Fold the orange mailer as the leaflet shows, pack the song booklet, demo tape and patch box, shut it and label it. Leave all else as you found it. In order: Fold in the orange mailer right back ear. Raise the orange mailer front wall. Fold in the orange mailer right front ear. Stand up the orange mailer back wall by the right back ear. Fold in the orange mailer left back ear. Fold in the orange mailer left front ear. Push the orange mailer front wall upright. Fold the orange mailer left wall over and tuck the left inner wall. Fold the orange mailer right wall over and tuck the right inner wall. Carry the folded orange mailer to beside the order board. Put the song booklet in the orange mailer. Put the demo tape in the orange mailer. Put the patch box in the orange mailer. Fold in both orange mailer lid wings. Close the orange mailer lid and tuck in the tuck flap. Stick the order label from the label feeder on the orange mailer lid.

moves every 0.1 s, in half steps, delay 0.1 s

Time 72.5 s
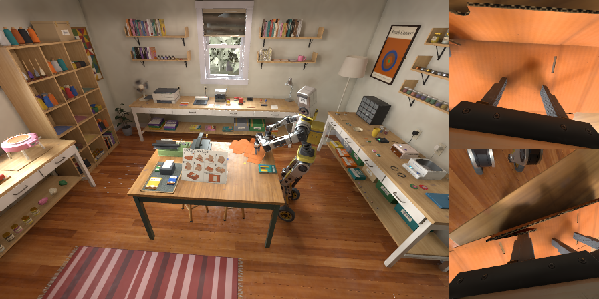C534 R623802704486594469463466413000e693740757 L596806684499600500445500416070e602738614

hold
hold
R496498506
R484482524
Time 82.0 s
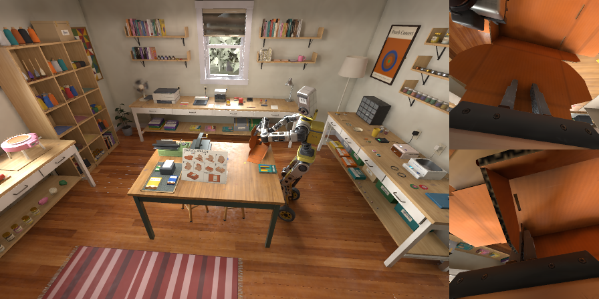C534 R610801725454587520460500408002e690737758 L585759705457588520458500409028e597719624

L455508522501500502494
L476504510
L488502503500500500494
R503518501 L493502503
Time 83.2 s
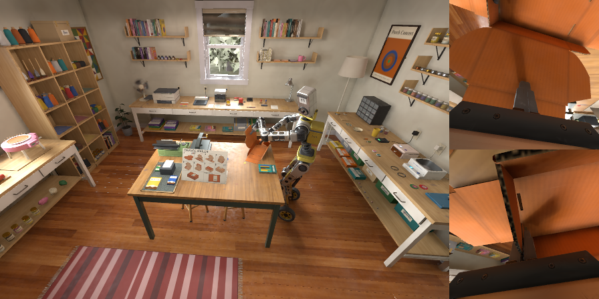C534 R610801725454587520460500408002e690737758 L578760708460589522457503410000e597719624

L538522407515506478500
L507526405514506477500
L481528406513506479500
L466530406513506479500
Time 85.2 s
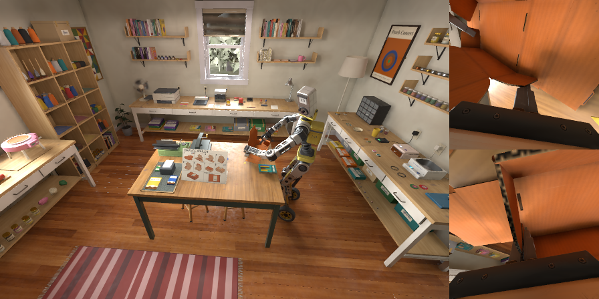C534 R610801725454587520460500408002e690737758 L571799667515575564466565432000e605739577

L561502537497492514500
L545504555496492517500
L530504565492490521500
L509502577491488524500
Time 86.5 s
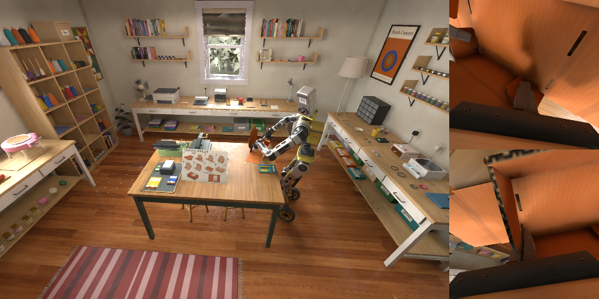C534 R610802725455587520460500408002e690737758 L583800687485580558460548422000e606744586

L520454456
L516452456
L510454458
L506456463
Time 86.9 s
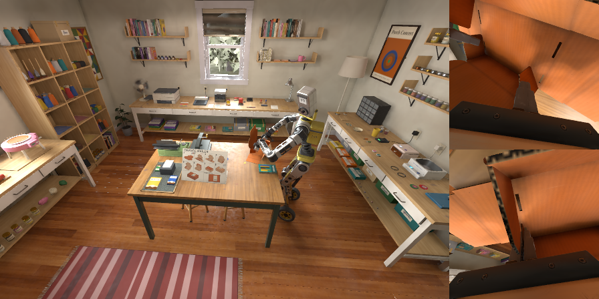C534 R610802725455587520460500408002e690737758 L587791679485580558460548422000e606740576

L502470475
L502486488
L500496496
hold
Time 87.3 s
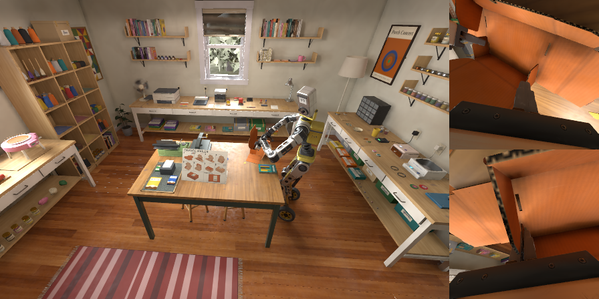C534 R610802725455587520460500408002e690737758 L589784673485580558460548422000e606736570

hold
hold
hold
L525492463491502495500
L553486425484504489500e509462444
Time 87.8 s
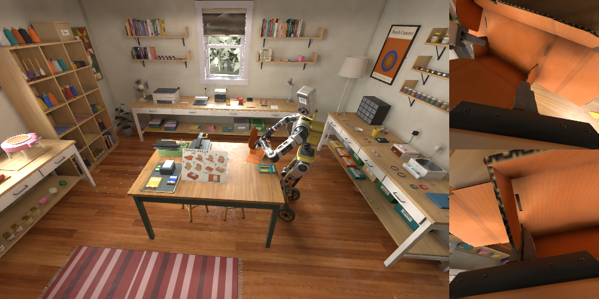C534 R610802725455587520460500408002e690737758 L589784672485581557460548422000e606736570

L569492414484506487500e516458436
L577502421484506487500e520468446
L586516431482508488500e521482458
L589528438482508488500e520492470
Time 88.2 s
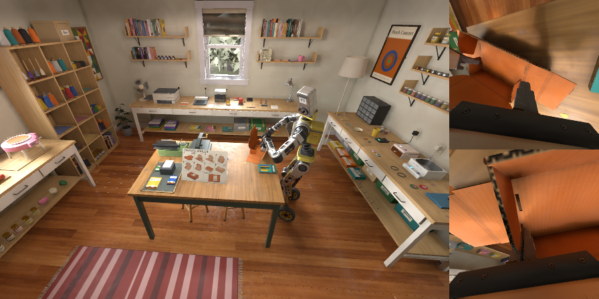C534 R610802725455587520460500408002e690737758 L605782654494588547461542418000e609728558

L581546450482506488500e516504482
L566564461484506487500
L531582487484506487500
L495590509484506489500
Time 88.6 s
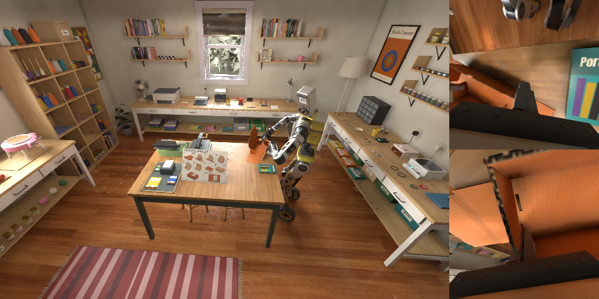C534 R610802725455587520460500408002e690737758 L620793645504593536460534415000e613729553

L467558521491504493500
L452516521497502497500
L439488515
L433478511
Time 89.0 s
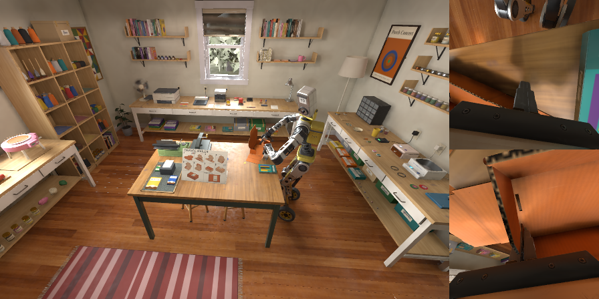C534 R610802725455587520460500408002e690737758 L613803648509595530459531414000e611735561

L434474520499500498500
L442476538
L456478556501500497500
L473482568501500497500e472506562
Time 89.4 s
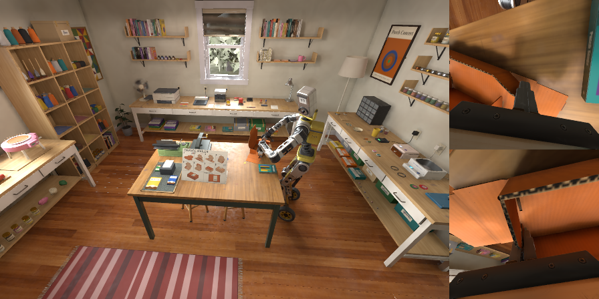C534 R610802725455587520460500408002e690737758 L600798654510595530459531414000e607734566

L490490574501502497500
L507498573501502497500
L527508569501500497500
L542516558501500497500
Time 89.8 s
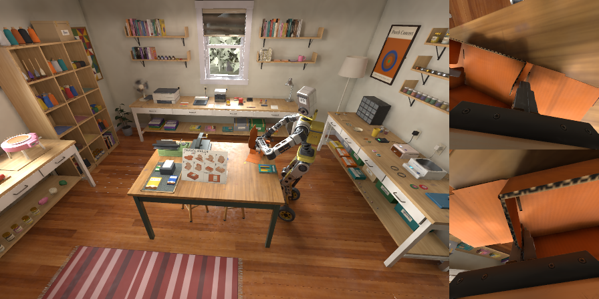C534 R610802725455587520460500408002e690737758 L599796669513594530459533415000e602736580

L557526541
L560530522501500497500
L539520509
L512508503
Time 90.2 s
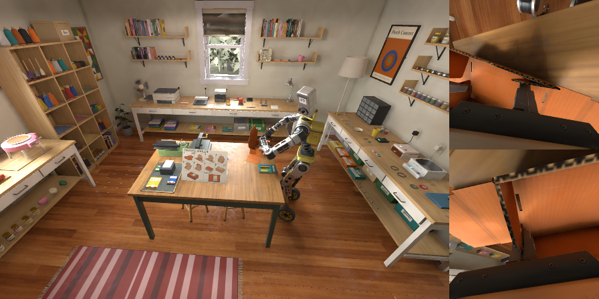C534 R610802725455587520460500408002e690737758 L611801677515594531460534415000e604742588

hold
L500502500
hold
L496498500
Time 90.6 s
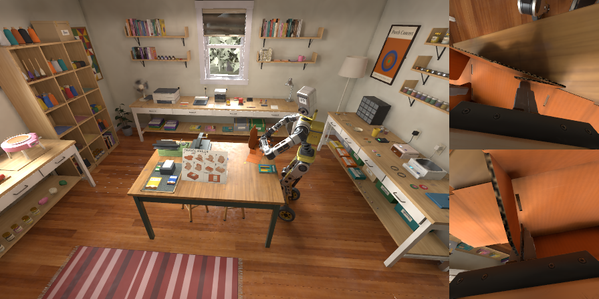C534 R610802725455587520460500408002e690737758 L611801677514594531460534415000e604743589

L472482497
L447464492
L441452489
L444448487
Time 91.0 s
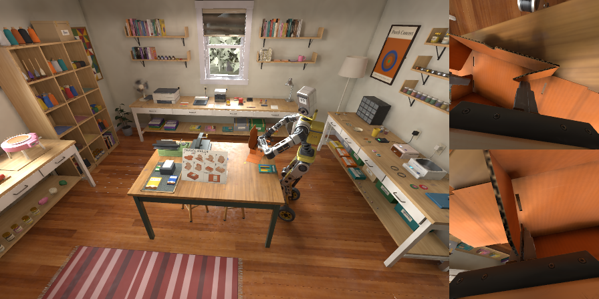C534 R610802725455587520460500408002e690737758 L604796676515594531460534415000e603740588

L453446483
L464450483
L477466488
L489486494
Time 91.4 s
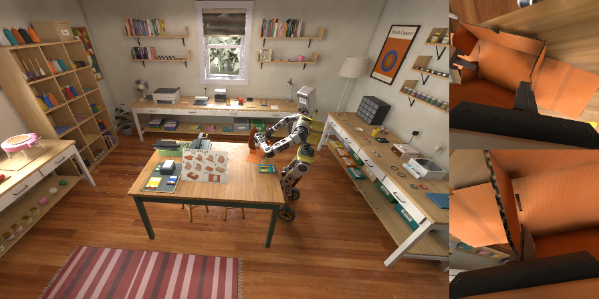C534 R610802725455587520460500408002e690737758 L595785672515594531460534415000e600734585

L495496498
L497498499
hold
hold
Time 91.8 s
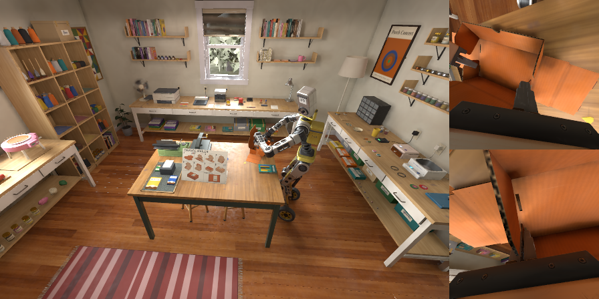C534 R610802725455587520460500408002e690737758 L594784672515594531460534415000e600733584

hold
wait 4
R503514501496498491500 L534500488491500504500e498492494
R501514502493498483500 L569498473482500508500
R501512502491500480500 L583496466478500509500
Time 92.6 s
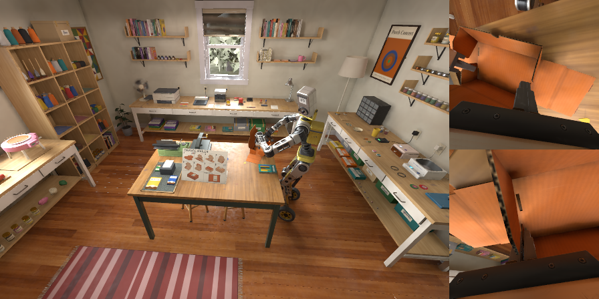C534 R610802725457588518460500408003e690737758 L600784670513596527459530414000e599732584

R500512500491500480500 L581498465478500509500
R500514500494500485500 L578504469480500509500
L572516471480500509500
L544546481478500509500
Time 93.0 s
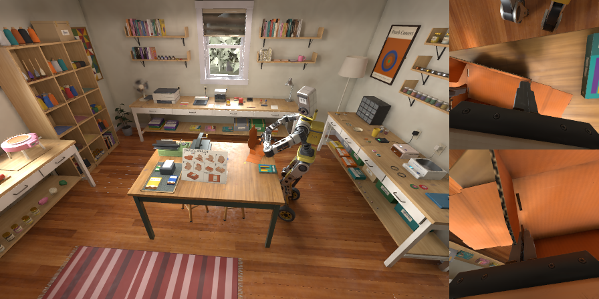C534 R610802725466593515460500408003e687735757 L617784663505599512458513410000e599733585

L513568494480502509500
L484550509487502506500
L466518517
L457500521
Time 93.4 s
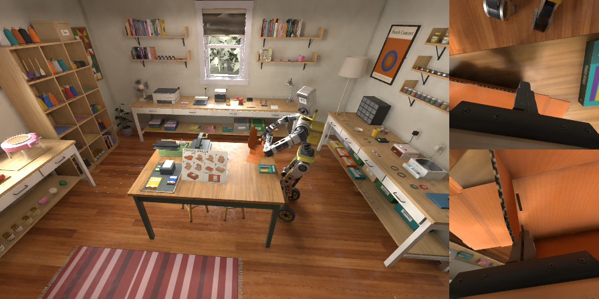C534 R610802725466593515460500408002e687735757 L618794662500600500457500410000e601738592

R501512502499500498500 L459498520e490486513
R501514502502498506500 L473498514
R501516502507498512500 L490500507
R500516500510500518500
